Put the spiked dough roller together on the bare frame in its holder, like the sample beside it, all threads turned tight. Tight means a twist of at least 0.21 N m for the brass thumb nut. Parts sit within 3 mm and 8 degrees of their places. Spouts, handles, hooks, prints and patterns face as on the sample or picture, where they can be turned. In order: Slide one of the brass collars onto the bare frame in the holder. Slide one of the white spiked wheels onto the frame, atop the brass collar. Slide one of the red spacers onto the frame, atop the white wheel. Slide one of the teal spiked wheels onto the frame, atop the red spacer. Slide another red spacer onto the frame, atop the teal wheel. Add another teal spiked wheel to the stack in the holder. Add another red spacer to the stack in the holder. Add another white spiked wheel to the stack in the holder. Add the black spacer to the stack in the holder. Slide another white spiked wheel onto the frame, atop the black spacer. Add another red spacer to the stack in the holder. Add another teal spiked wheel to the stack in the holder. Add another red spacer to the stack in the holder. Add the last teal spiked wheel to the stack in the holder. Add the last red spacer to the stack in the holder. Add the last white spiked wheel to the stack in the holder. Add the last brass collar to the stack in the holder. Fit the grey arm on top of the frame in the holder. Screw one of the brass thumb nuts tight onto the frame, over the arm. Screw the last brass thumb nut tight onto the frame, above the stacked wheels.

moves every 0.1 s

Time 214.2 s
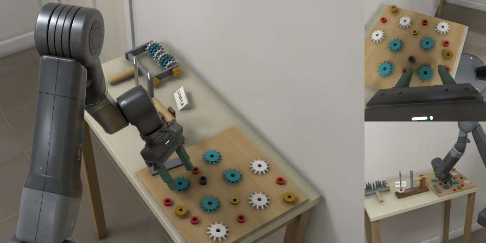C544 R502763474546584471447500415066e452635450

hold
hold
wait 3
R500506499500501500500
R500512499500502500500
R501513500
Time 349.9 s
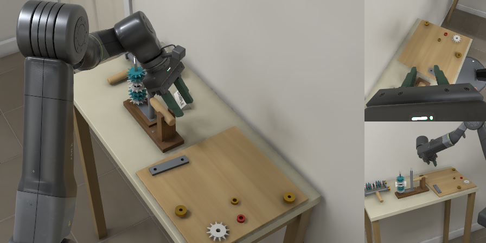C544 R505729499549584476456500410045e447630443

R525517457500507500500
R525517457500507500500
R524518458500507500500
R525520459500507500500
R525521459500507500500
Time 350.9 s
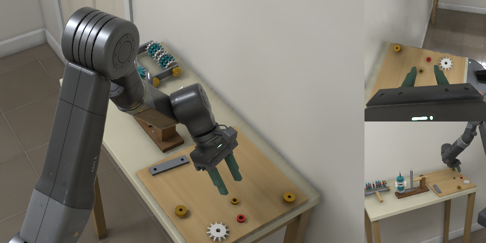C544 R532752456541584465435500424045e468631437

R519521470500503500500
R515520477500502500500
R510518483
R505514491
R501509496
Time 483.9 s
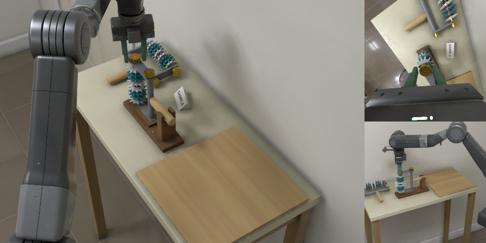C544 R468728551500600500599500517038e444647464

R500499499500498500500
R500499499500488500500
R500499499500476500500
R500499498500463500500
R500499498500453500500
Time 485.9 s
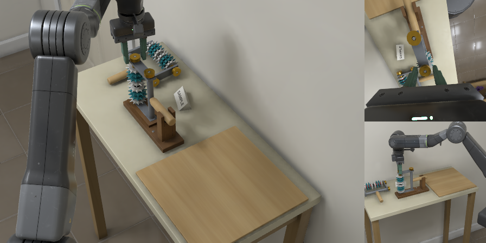C544 R468728552500600500411500455038e443647465

R500499499500447500500
R501499498500447500500
R501499498500447500500
R500499498500447501500
R500499499500446501500
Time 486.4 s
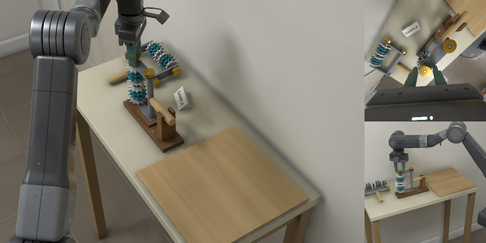C544 R468728551500600499490499400038e444647465

R500499499501446500500
R500499499501449500500
R500498498500458500500
R501499498500469500500
R500499499500483500500
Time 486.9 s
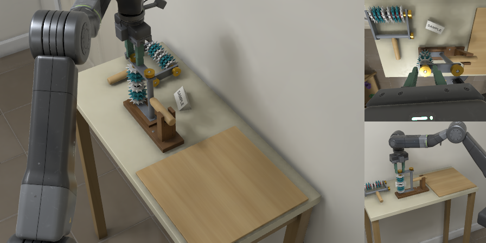C544 R468728552500600500563500422038e444647465

hold
R500499498
hold
R501499498501500500462
R500499499
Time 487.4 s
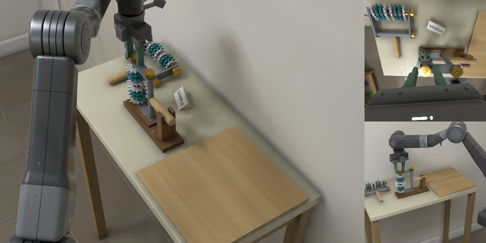C544 R468728551500600500564500423038e444647464

R500499499500500500500
hold
hold
hold
R500499498500502500500
R500499498500512500500
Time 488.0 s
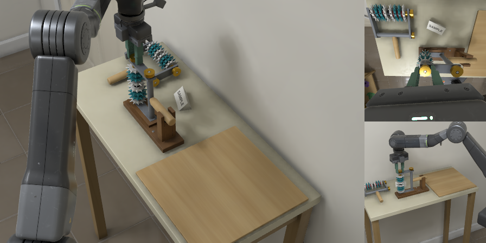C544 R468728552500600500561500421028e444647464

R500499499500524500500
R500499499500537500500
R500499499500547500500
R500499498500552500500
R500499498500553500500
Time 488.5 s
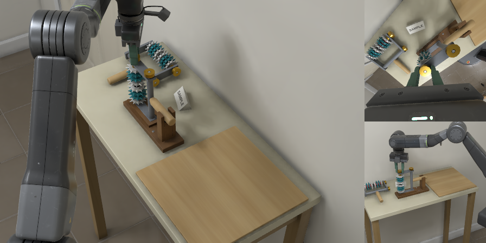C544 R468728552500600500487500401028e443647464

R500499498500553500500
R500499499500553500500
R500499499500553500500
R500499499500553500500
R500499498500553500500
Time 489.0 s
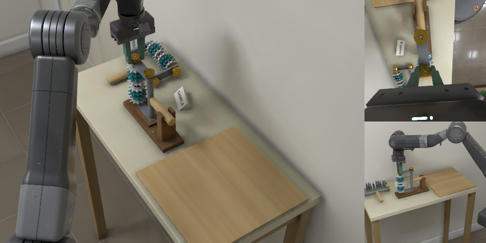C544 R468728552500600500410500456028e443647465

R500499498500554500500
R500499498500554500500
R500499499500553500500
R500499499500553500500
R500499498501554500500
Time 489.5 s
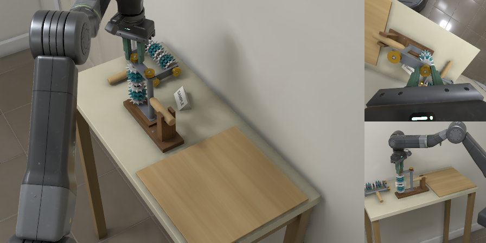C544 R468728552500600499414501552028e443648465

R500499498501554500500
R500499498500551500500
R500499499500539501500
R501499499500526500500
R501499499500513500500
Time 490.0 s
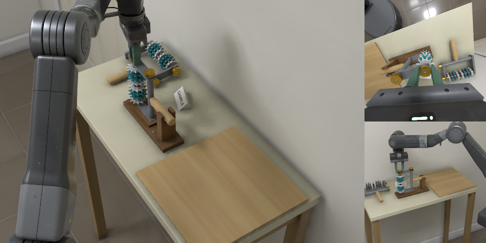C544 R468728552500600500468500595029e444648465

R500499498500505500500
hold
hold
R500499498500505500500
R500499498500510500500
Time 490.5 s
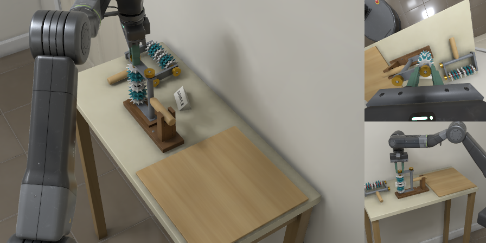C544 R468728552500600500474500597028e443648465

R501499498500513500500
R501499498501513500500
R501499498500509500500
hold
hold
R501499498500502500531
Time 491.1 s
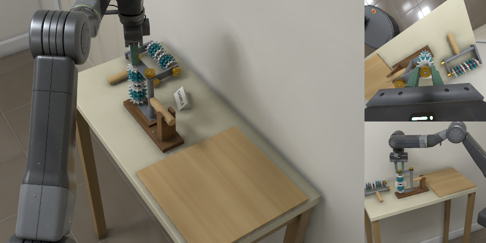C544 R468728552500600500487500599028e444647465

hold
hold
hold
hold
hold
R499498499
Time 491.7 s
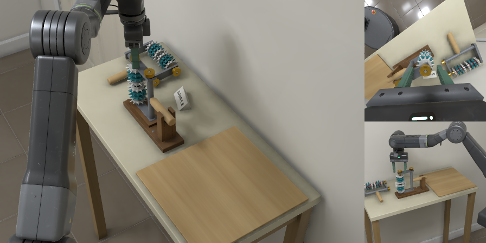C544 R468728551500600500489500599059e444647465

R499492498
R499484495
R498477487
R496474478
R493474468
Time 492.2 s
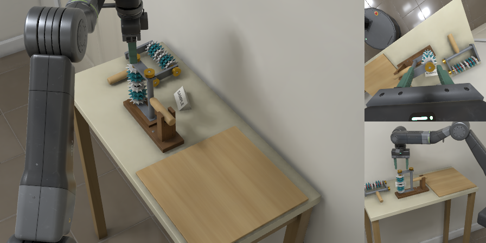C544 R467719547500600500489500599059e443642459

R491477463
R492480466
R494484472
R496489480
R498493486
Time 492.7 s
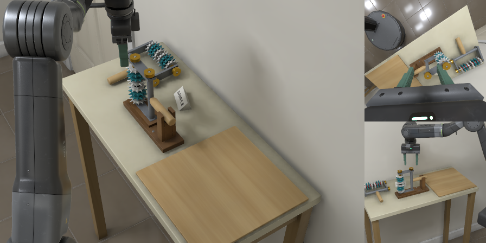C544 R463710531500600500489500599059e441629444

R499497493
R500498497
hold
hold
hold
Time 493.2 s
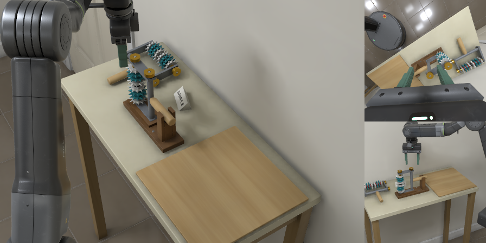C544 R463709530500600500489500599059e440629443

hold
hold
hold
hold
hold
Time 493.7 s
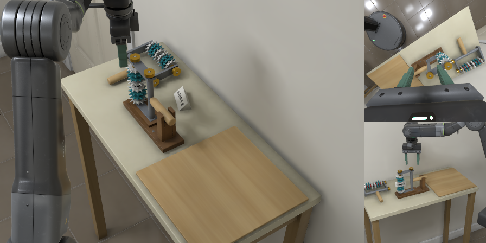C544 R463709530500600500489500599059e440628442

done
